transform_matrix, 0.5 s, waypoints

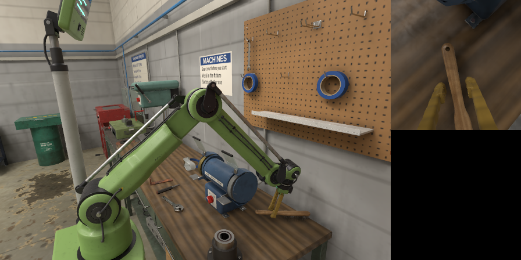R 813 -85 40, -12 22 -97, 55 82 12, 38. Camera 41 -761 744, 45 86 -26, 88 -48 -5
matrix: -0.824 0.553 -0.123 0.813 0.520 0.825 0.224 -0.085 0.225 0.120 -0.967 0.040; gripper: 0.038

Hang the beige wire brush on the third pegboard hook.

matrix: -0.824 0.553 -0.123 0.813 0.520 0.825 0.222 -0.086 0.224 0.119 -0.967 0.031
